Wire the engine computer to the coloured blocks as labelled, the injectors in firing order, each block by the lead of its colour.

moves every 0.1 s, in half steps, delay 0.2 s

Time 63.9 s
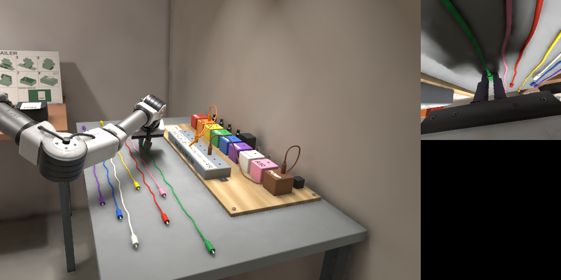C519 R445606536476577560408501462011e422571420

hold
hold
hold
hold
R503478501
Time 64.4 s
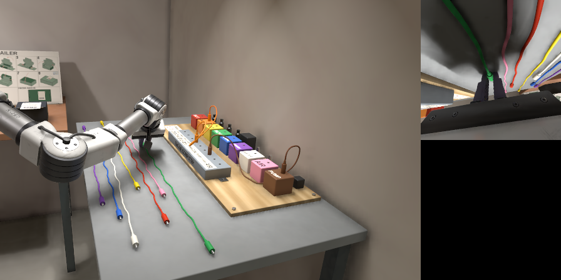C519 R445606536476577560408501462011e422571420

R505452502497498499500
R509428500486494494500e529442517
R510420497477490490500e540418533
R511426499470488486500e540408542
R511438499467486483500
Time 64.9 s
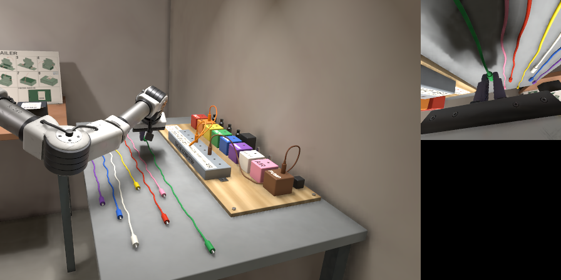C519 R446595536477581554409501459011e427561423

R511444499466484482500
R510444497468484481500
R510444497470482482500
R511444499472480481500
R512446498471480479500
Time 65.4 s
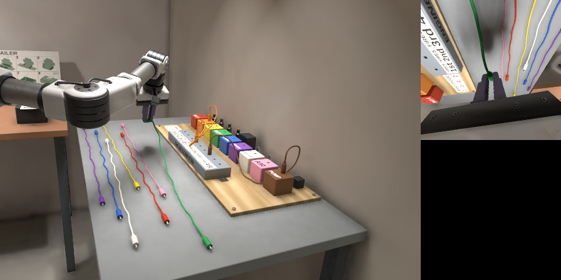C519 R449579536485595526415501447011e434538436

R512446498473480478500
R512444498473478478500
R513442495475476477500e490426541
R513442495476476476500e483416533
R515444494479476477500e482426525
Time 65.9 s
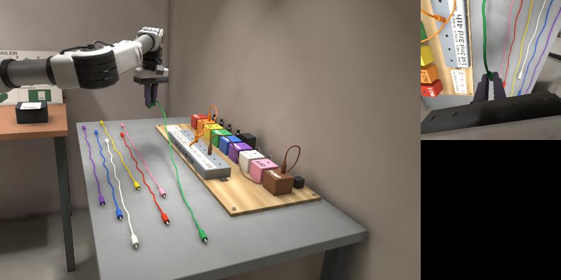C519 R452565535500600501427501432011e434519449

R517444493481474476500
R519446493481474476500
R521444489483472475500
R523446488485472476500
R527450483488470477500e491478487
